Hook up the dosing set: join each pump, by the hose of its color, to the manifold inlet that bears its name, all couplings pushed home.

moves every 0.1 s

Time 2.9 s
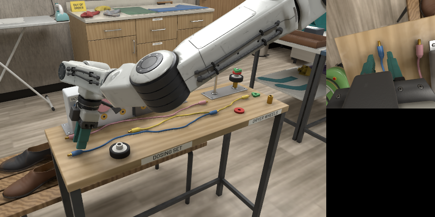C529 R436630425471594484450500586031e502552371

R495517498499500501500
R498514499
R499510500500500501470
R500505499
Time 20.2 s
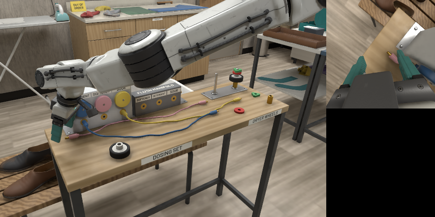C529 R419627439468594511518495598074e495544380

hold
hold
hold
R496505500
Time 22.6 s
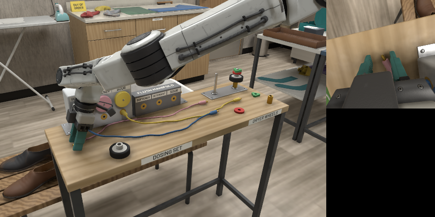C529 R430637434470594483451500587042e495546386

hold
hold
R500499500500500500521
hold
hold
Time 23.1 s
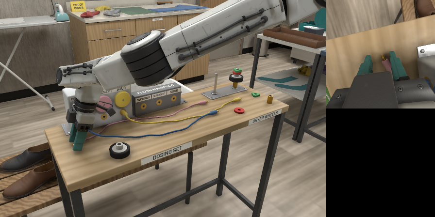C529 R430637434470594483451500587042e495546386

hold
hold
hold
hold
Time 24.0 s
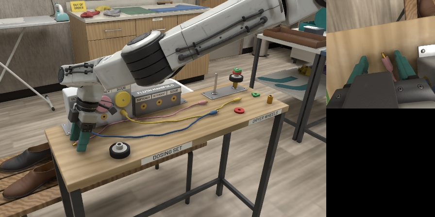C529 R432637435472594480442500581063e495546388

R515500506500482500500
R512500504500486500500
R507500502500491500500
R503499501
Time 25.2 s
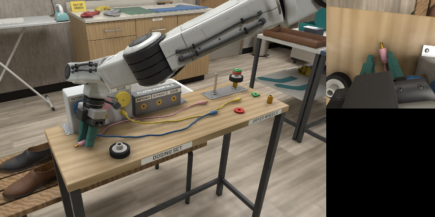C529 R437637437477594475426500567028e496548391

R500500500500500500467
hold
hold
hold
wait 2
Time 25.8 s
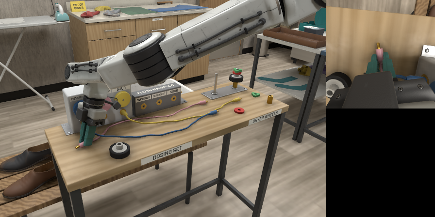C529 R437637437477594475426500567014e496548391

R501493500500501500500
R503484500500503500500e495490490
R511473502500508500500e494485479
R520464503500515500500e495482469
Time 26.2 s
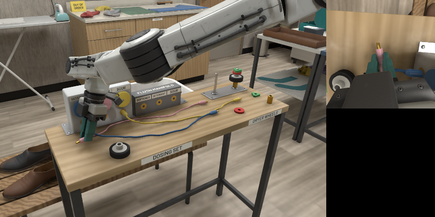C529 R439631438475594476430500571014e494544386

R530458504500524500500e496479462
R535457504499530500500e497475462
R530461506499532499500e498475469
R519465507499533499500e498474475
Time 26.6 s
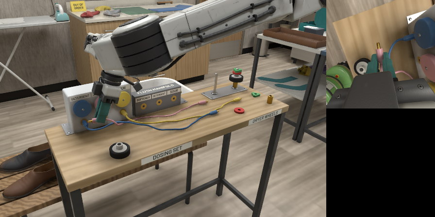C529 R452613440467594487463500593014e493534371

R506471508500534499500
R498475508500535500500
R494479509500534500500
R494485509500533500500e501486488
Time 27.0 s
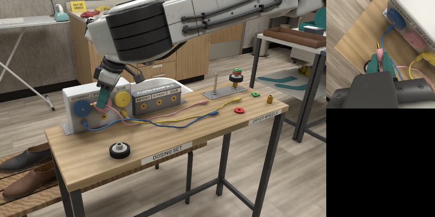C529 R453602443466594504513500599014e493526363

R496499511500532500500e501494494
R501515512500531500500e502506498
R505531514500530500500e503517502
R507540515500529500500e504523506
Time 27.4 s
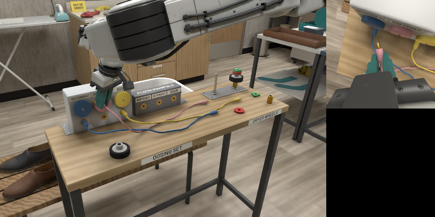C529 R452608449472594519556500583014e494528362

R508543515500527500500e504525511
R507542516500525500500e504525513
R504535516500520500500e502521517
R499525516500514501500
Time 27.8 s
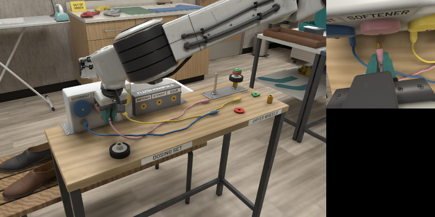C529 R455625455481594527581500558014e495538368

R495513515500507501500
R494506513
R495501511501501500500
R496499509
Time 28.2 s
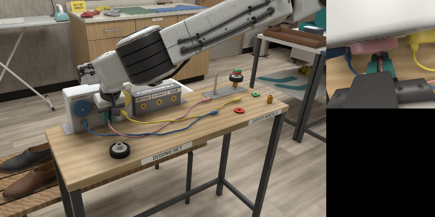C529 R453629461482594529585500552014e495541375

R496499505
R497499505
R497499507501499501500
R496498509502499502500
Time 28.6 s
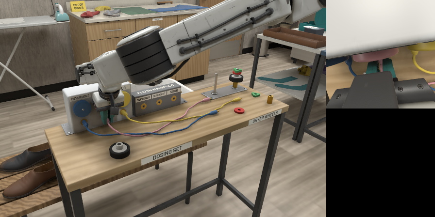C529 R452629463482594529585500553014e494541377

R495498510
R494498512503500501500
R493498514504500502500
R493498515
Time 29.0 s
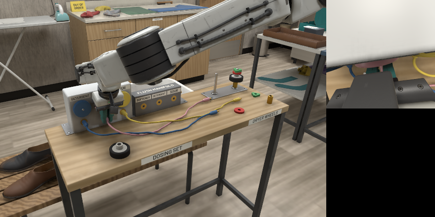C529 R451629464482594529585500553014e494542378

R493497514
hold
R495498511
R497499507503500502500
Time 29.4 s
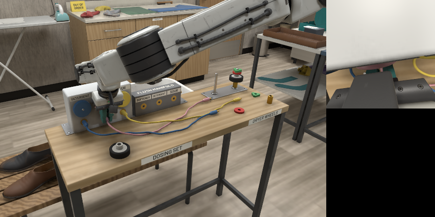C529 R451629464482594529585500552014e494542379

R499499503502500501500
R500499499501500501500
R501500499
R501500499500500500500
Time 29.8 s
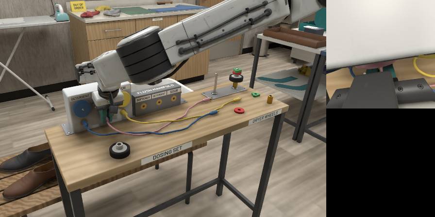C529 R451629464482594529585500552014e494542378

hold
hold
R501500499500500500511
hold
hold
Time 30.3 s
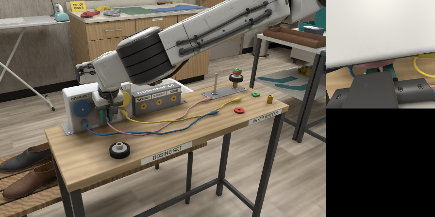C529 R451629464481594529585500552014e495542378

hold
hold
hold
R500498500e498496501
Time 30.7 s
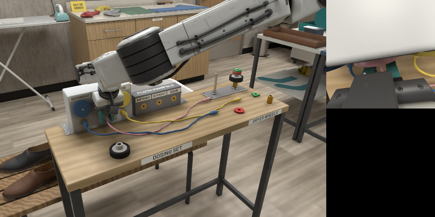C529 R451629464482594529585500553025e495542378

R502495498e498493497
R505491496500501500500
R513486496500503500500
R523484499499506499503
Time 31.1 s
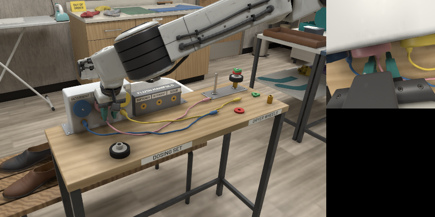C529 R455625463483594530587500550025e494539375

R535485507499511499500
R545488515499515499504e497491499
R554492522498518499500e495492509
R557495526498520499505e495495517
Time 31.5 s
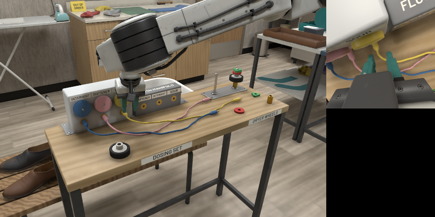C529 R475620470491595531596500529030e493535375

R559497527498521500500e496499521
R559497528498521500500e496499527
R559498528498521499500e496499532
R559499528498521499500
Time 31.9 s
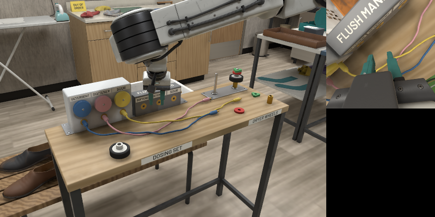C529 R500619482500596529600500498030e491534386

R559500527498521500500
R559500527498521500500e502502542
R559500528499521500500e504501546
R559500528499521500500
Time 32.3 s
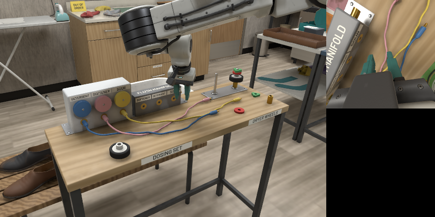C529 R525619494509596525594500467030e491535404

R559500527498521501500
R558499527498521501500e515502552
R556500527499520501500e519502552
R554503526499519501500e522503549
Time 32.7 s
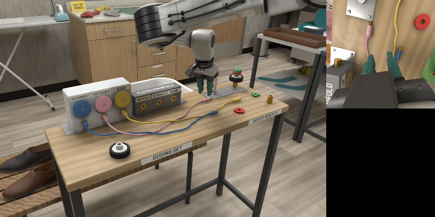C529 R549620506514597519580500440030e497537426

R551506523499518501500e525506546
R547508522499517501500e527507541
R543511520499515501500e528508537
R540513519500514501500e529508533
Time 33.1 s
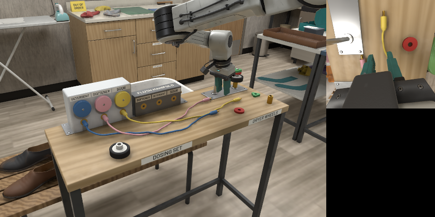C529 R568624516517598514563500422030e508540445

R537513517500513500500e528508529
R532511515500511500500
R524508511500508501500
R516505507500506501500
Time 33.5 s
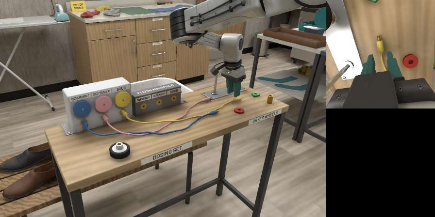C529 R581628522518598510551500414030e519543455

R508502504
hold
hold
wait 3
R499500499
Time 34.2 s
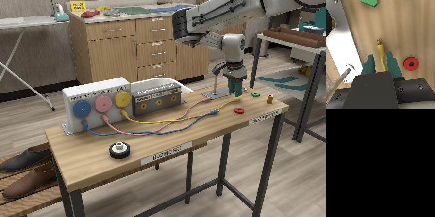C529 R582629522518598510549500413030e521543457

hold
R500500499
hold
hold
R503504501500499500500
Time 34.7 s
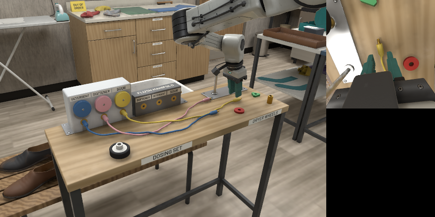C529 R582629522518598510550500413030e521543457

R505509503500498500500
R506515503500498500500
R505517503500498500500
R503515502
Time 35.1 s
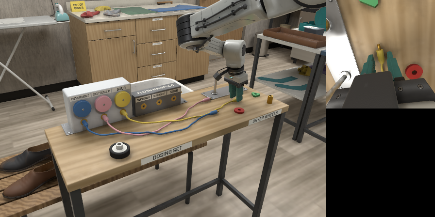C529 R584635523517598511552500415030e525547458

R501510501500500500470
hold
R500501499
hold
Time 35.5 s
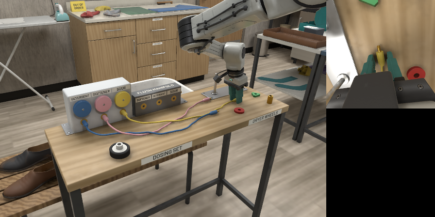C529 R584637523517598510552500415027e526549458

hold
hold
hold
hold
R500499500
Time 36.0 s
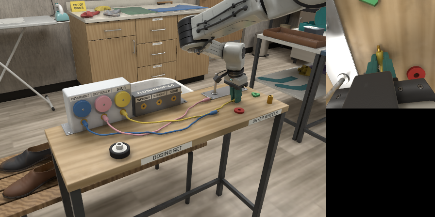C529 R584637523517598511552500415014e526548458

R500493500500499500500
R499485498500498500500e492490499
R495473494500495500500e484483497
R490462490500491500500e476478491
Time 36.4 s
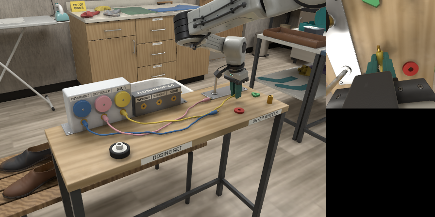C529 R583629522517598512557500418014e522545457

R484453484500486499500e470474486
R479450480499482499500e467472481
R474452478499479500500e467472477
R470457478499476500500
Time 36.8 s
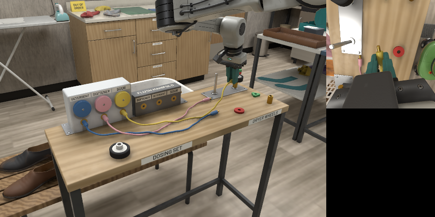C529 R573609513513598516577500436014e509533449

R461469479500473500500
R452481480500471500500
R445490482499469500500e475492460
R442494482499468500500e478492460
